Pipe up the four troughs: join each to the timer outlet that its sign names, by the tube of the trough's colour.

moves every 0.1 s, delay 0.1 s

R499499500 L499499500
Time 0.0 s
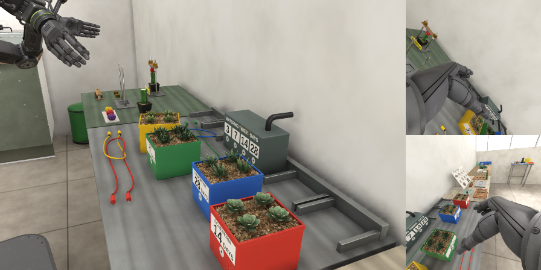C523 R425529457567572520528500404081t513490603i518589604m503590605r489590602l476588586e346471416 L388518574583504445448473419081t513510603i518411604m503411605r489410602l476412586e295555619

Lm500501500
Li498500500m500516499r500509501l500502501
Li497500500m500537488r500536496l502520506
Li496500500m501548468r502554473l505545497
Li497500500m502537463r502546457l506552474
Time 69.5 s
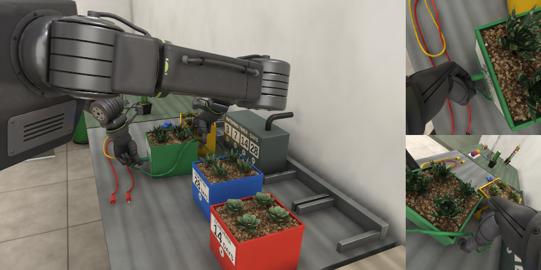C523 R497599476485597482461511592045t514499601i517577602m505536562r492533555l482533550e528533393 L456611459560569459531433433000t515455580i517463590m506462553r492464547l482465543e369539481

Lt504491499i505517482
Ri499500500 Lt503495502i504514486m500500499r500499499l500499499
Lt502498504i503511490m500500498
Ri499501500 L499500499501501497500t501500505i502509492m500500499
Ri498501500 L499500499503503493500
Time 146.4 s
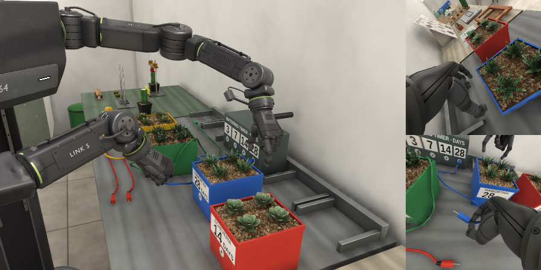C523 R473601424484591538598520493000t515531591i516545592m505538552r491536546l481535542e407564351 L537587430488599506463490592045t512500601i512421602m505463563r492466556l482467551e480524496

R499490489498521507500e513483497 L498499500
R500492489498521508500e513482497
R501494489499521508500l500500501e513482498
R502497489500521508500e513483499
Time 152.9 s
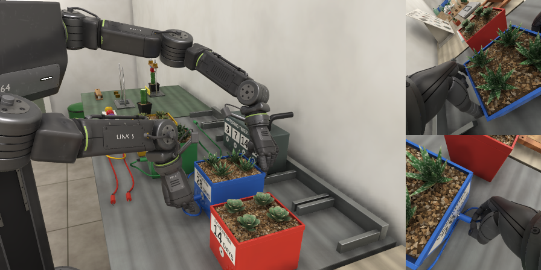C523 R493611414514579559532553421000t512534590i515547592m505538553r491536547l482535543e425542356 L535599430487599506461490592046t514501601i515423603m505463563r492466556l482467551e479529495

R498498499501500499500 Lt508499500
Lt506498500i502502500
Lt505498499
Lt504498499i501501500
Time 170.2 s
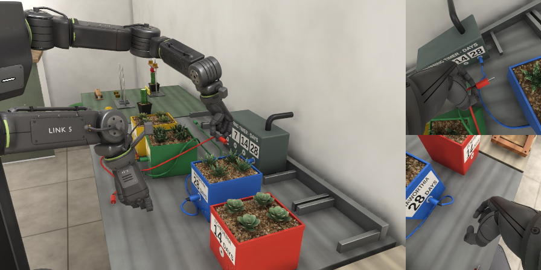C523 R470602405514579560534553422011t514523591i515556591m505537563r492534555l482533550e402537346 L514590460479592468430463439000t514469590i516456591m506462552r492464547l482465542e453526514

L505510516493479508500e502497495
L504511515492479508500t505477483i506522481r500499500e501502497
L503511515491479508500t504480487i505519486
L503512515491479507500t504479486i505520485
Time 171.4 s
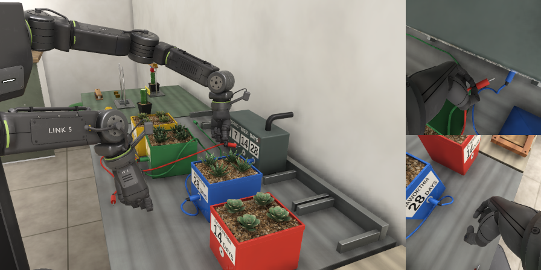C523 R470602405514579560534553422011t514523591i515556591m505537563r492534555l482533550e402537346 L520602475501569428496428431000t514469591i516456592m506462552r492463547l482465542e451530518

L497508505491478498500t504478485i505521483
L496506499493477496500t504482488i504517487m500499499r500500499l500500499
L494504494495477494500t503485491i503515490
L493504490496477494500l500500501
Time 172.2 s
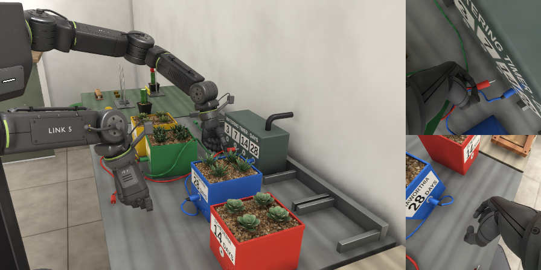C523 R470602405514579560534553422011t514523591i515556591m505537563r492534555l482533550e402537346 L519607473546556431520418447000t513470591i516456592m506461551r492463546l481465542e445533527

L502512499500495499500
L501508500
hold
hold
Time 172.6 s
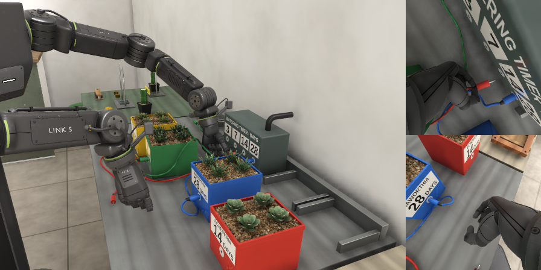C523 R470602405514579560534553422011t514523591i515556591m505537563r492534555l482533550e402537346 L521611473551555434523417449000t513470591i516456592m506462552r492464547l481464543e446535525

L498499500
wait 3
L500499500500498500500
L500499500500496500500
L501499500500494501500
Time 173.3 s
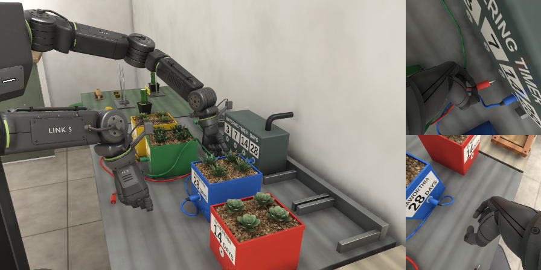C523 R470602405514579560534553422011t514523591i515556591m505537563r492534555l482533550e402537346 L521611473551555434523417449000t513470591i516456592m506462552r492464547l481464543e446535525

L502498500500493501500
L502498500500492501500
L502498499501492501500
L501499498501494501500e502506493
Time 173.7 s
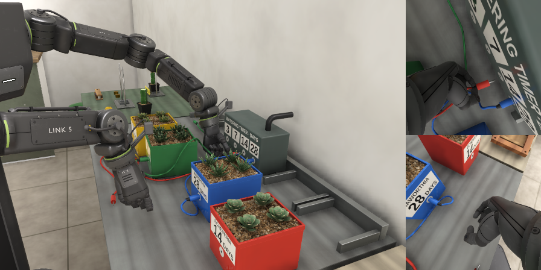C523 R470602405514579560534553422011t514523591i515556591m505537563r492534555l482533550e402537346 L522611473556556439529418451000t513470591i516456592m506462552r492464547l481464543e446535524

L501499499500495501500e497513496
L502499501
L503499503
L504499502
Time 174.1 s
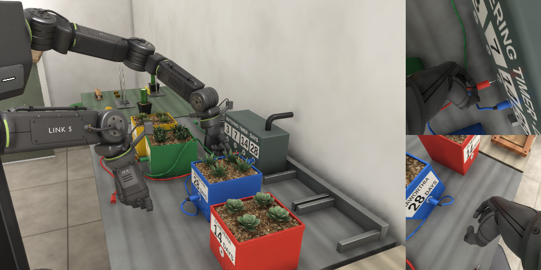C523 R470602405514579560534553422011t514523591i515556591m505537563r492534555l482533550e402537346 L523611473559557442532418453000t513470591i516456592m506462552r492464547l481464543e446538523

L504499502
L504499501
L504498502
L503498502
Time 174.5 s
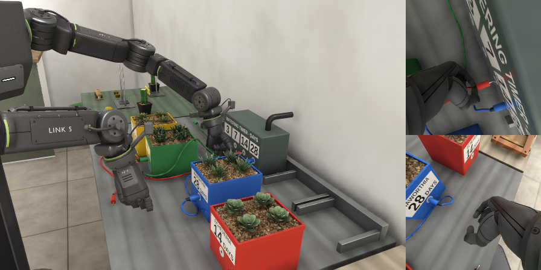C523 R470602405514579560534553422011t514523591i515556591m505537563r492534555l482533550e402537346 L525611474559557442532418453000t513470591i516456592m506462552r492464547l481464543e446538522

L502498501
L502499501t504483489i504516488
L502499501501500499500t504480487i504518485
L501499501502503496500t505478485i505520483
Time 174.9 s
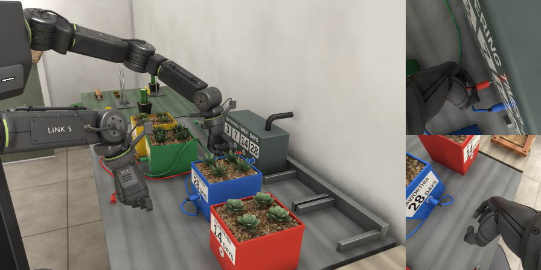C523 R470602405514579560534553422011t514523591i515556591m505537563r492534555l482533550e402537346 L526611475559557442532418453000t512469591i516456592m506462552r492464547l481464543e446539522

L501499500503505492500t506476482i506522480
Lt507474480i507523478
L501498500501502498500t507472477i507525475
L501497500500500501500
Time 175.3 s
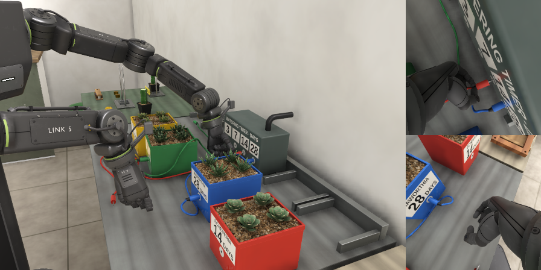C523 R470602405514579560534553422011t514523591i515556591m505537563r492534555l482533550e402537346 L526611475560554441525418449000t513469591i516456592m506462552r492464547l481464543e446539523

hold
L501498500
hold
L501498500500500499500
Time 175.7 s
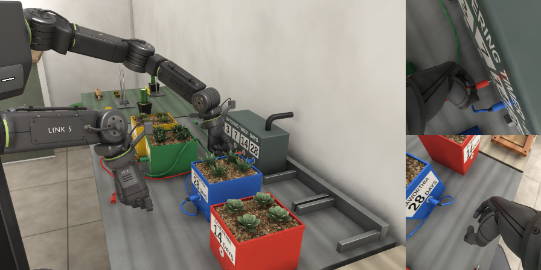C523 R470602405514579560534553422011t514523591i515556591m505537563r492534555l482533550e402537346 L526611475559555441527418449000t512467591i516455592m506462552r492464547l481464543e446539522

hold
hold
L501498501
hold
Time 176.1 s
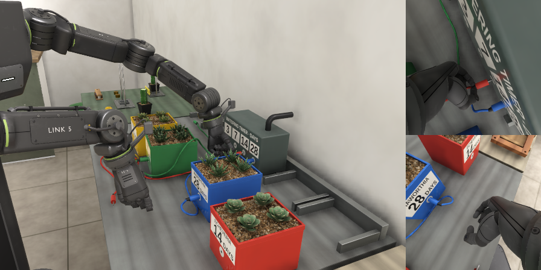C523 R470602405514579560534553422011t514523591i515556591m505537563r492534555l482533550e402537346 L526611475559555441526418450000t512467591i516455592m506462552r492464547l481464543e446539522

L502498501
L504497501499499501500
L507496502499497503500
L509496502498497504500
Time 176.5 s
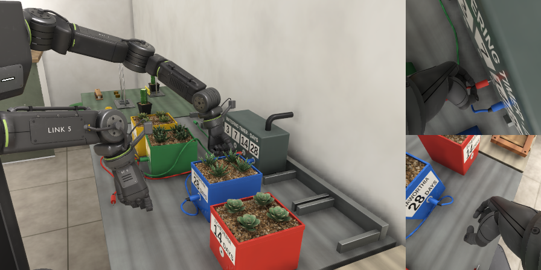C523 R470602405514579560534553422011t514523591i515556591m505537563r492534555l482533550e402537346 L526611475559555441527418450000t512467591i516455592m506462552r492464547l481464543e446539522

L509497502498497504500
L510496503498497503500
L511496504499497503500
L511496505499497502500
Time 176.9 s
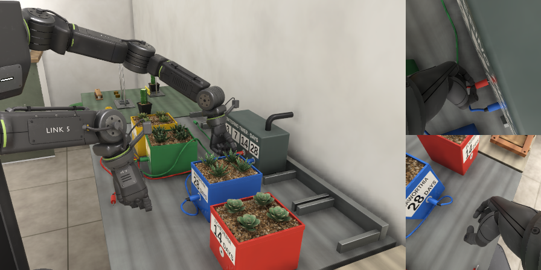C523 R469601404514579560534553422011t514523591i515556591m505537563r492534555l482533550e402537346 L528610475558557442534418453000t512466590i515453592m506462552r492464547l481464543e447539519

L511497505499498502500
hold
L508498504
L505499504502501496500
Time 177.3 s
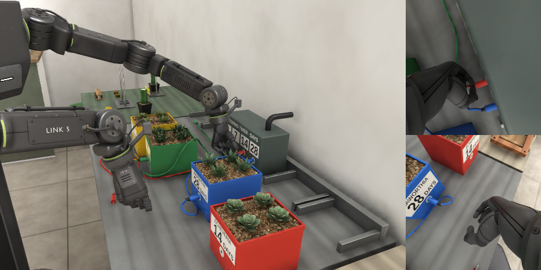C523 R469601404514579560534553422011t514523591i515556591m505537563r492534555l482533550e402537346 L529610475558558443537419455000t511465590i515452592m506462552r492464547l481464543e448539517

L501500503503502492500
L498501502504502489500
L495503498504503489500e489513511
L495502500504502490500e483528509
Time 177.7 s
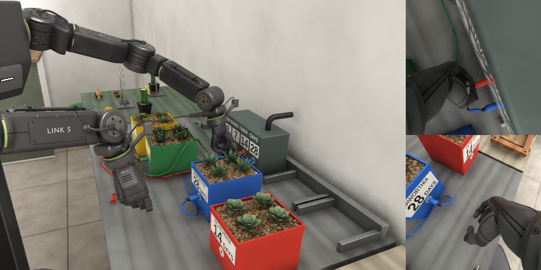C523 R470602404514579560534553422011t514523591i515556591m505537563r492534555l482533550e402537346 L529610475562555444529418451000t512465590i515452592m506462552r492464547l481464543e447539520

L495500501e485529505
L496500502e490519502
hold
hold
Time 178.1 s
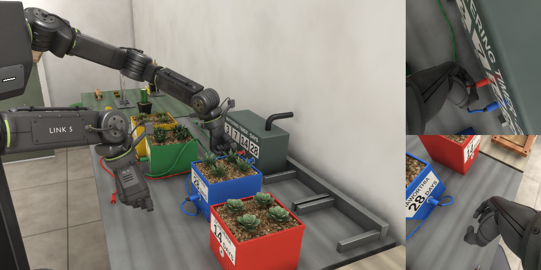C523 R470602405514579560534553422011t514523591i515556591m505537563r492534555l482533550e402537346 L528610475564553445523417449000t513465590i515453592m506462552r492464547l481464543e443547522

L496500501500500499500
hold
hold
R497494494496498498500 L497499501t507476479i507527477
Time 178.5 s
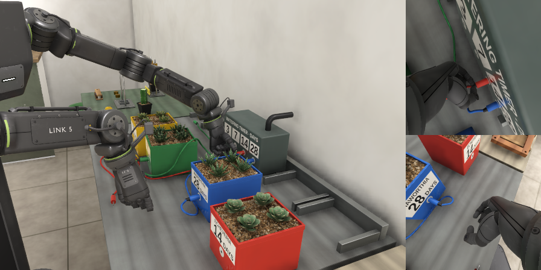C523 R470602405514579560534553422011t514523591i515556591m505537563r492534555l482533550e402537346 L528610475565552444523417449000t513465590i515453592m506462552r492464547l481464543e442547522

R496489487492495496500 L498499500t506481485i506524481m500500502r500501501l500501501
R495483478487492493500 Lt503494494i502509493m500501505r500502503l500501503
R495480473484490491500 L499499500t501508499i499494499m500502507r500503506l501503505
R495478470483490490500 L498498500t501511501i499490500m499501507r500501505l501501504
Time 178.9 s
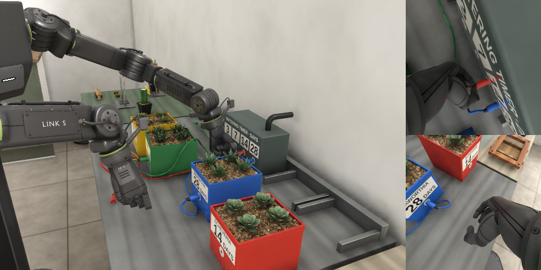C523 R469598400515584552542543420011t514523591i515556591m505537563r492534555l482533550e401534344 L528610475565552445523417449000t514468590i516454591m506463555r492465549l481466544e442547522

R494478470483489489500 L497497501t501511501i499489500m499500503
R493478470483489488500 L494495504t500507501i499493501m500500502r500500502l500500501
R494478470483489488500e486480481 L491491508t500502500i500498500m500499502r500500502l500500501
R494478470484489487500 L485487513i500501500l500500501e490496518
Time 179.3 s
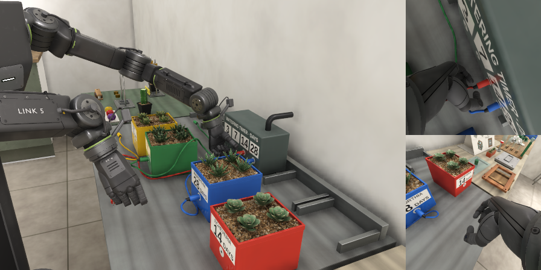C523 R468591388521591536557519420011t514523591i515556591m505537563r492534555l482533550e397528337 L527609476565552445523417449012t514478591i514443591m505464560r492466553l482467548e442547523

R494478470484489487500 L482482516500501500500t500499500r500500502l500500501e486497522
R493478469485489486500 L486480511501506498500i500501500l500500501e488497518
R493479469485489485500 L494478502503512497500
R493480469486489485500 L500477494504517495500l501500501
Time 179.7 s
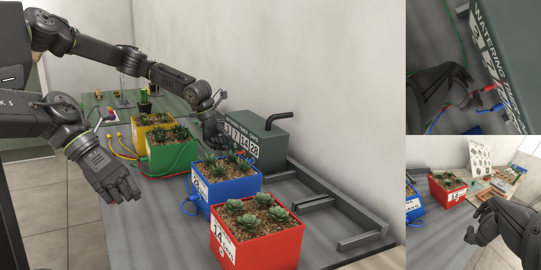C523 R467583378532592523568494427011t514523591i515556591m505537563r492534555l482533550e391522330 L522604481563552443520417447011t514477591i515444591m505463562r492466555l482467549e437545530

R493480469486488485500 L503474490505520494500
R493480469487488484500 L502474490504521493500
R493480469488488484500 L501473488504522493500
R493481471489490484500e465499482 L496475482504522494500
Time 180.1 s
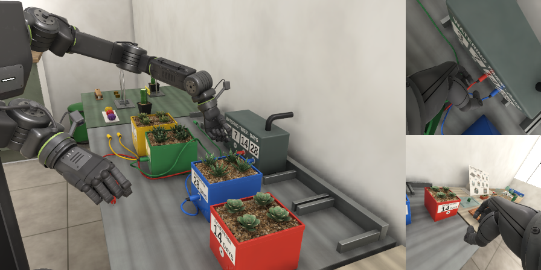C523 R465576366547587513574469441011t514523591i515556591m505537563r492534555l482533550e381520322 L523595477552551432501420440011t514477591i515444591m505463562r492466556l482467550e437542532

R494483473490491485500e469500486 L492476474506522495500
R495486479493492488500e475500490 L486479464507522496500
R496490484495494491500 L482481456509521497500
R497493490497496494500 L479481451510521497500
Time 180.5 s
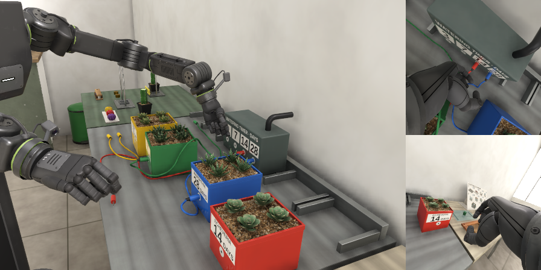C523 R464570357560580510574451454011t514523591i515556591m505537563r492534555l482533550e369520317 L520587467536554424480425437011t514477591i515444591m505463562r492466556l482467550e439540532

L477482450510520497500
L476483450510520497500
L475485452510520496500e515499476
L472491457510521495500e513496480
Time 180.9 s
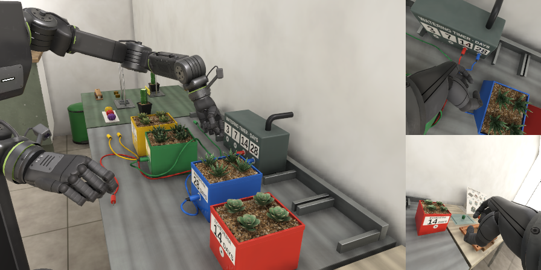C523 R464569355563577510573447456011t514523591i515556591m505537563r492534555l482533550e366520315 L512582450519563425462434435011t514477591i515444591m505463562r492466556l482467550e443541525

L468498463509521494500e510493487
L462508472508520493500e504497495
L459516479507520492500e499502501
L456522485506520491500
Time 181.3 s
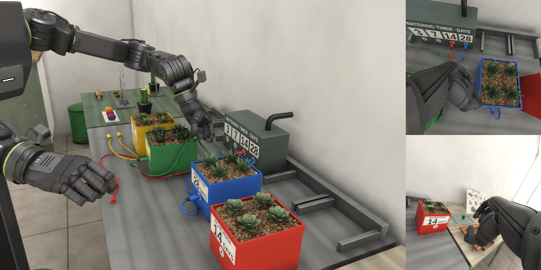C523 R464569355563577510573447456011t514523591i515556591m505537563r492534555l482533550e366520315 L500582437506571429441445440011t514477591i515444591m505463562r492466556l482467550e447539520

L456523486505520490500
L455524487504520490500
L455524486504520489500
L455524486503521489500
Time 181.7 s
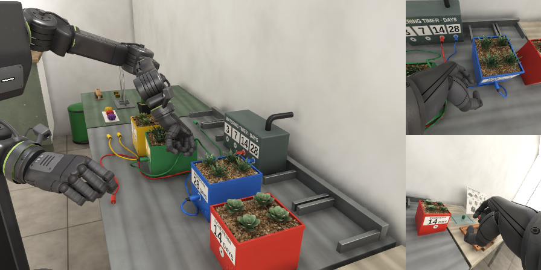C523 R464569355563577510573447456011t514523591i515556591m505537563r492534555l482533550e366520315 L485591432498575434422457454011t514477591i515444591m505463562r492466556l482467550e445542522

L455524486503521489500
L454525488502520489500
L453525490503519488500
L448524497504515486500
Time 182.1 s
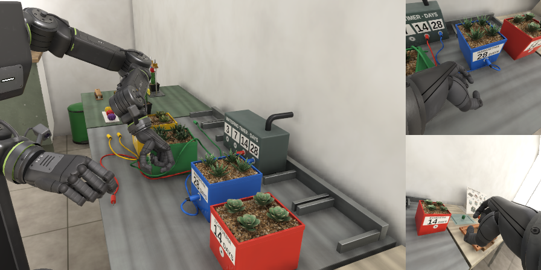C523 R464569355563577510573447456011t514523591i515556591m505537563r492534555l482533550e366520315 L469600427493578438408471474011t514477591i515444591m505463562r492466556l482467550e442548522

L445522504506512484500
L448518510507506484500
L456514513507503485500
L468509511506500489500
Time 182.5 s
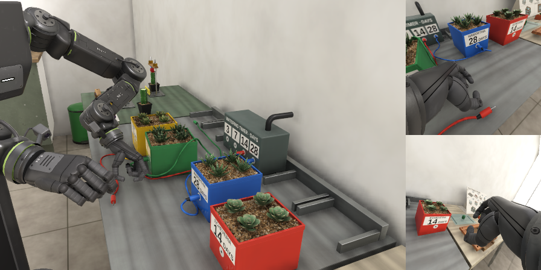C523 R464569355563577510573447456011t514523591i515556591m505537563r492534555l482533550e366520315 L451607428500584445402490485011t514477591i515444591m505463562r492466556l482467550e437556523

L478506508504500492500
L488503504
hold
L498500501
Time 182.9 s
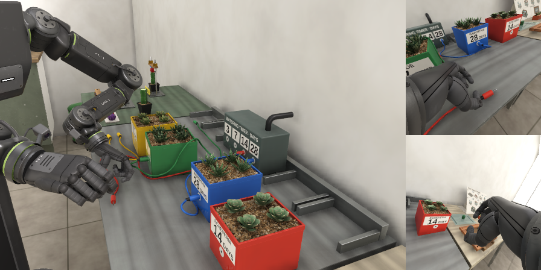C523 R464569355563577510573447456011t514523591i515556591m505537563r492534555l482533550e366520315 L444610431508586449401500485011t514477591i515444591m505463562r492466556l482467550e433561523

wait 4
L500500502
Le503497499
hold
hold
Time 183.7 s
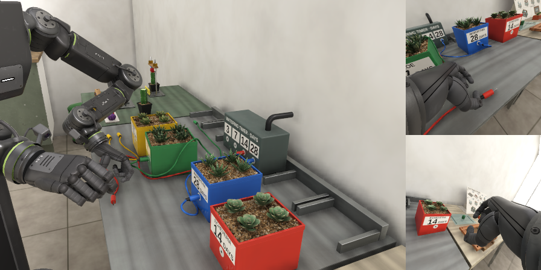C523 R464569355563577510573447456011t514523591i515556591m505537563r492534555l482533550e366520315 L444610431508586449401500484011t514477591i515444591m505463562r492466556l482467550e433561523

L499499500
hold
L498499497e495506498
L493499490e467532499
L494503493502497500500e430556500
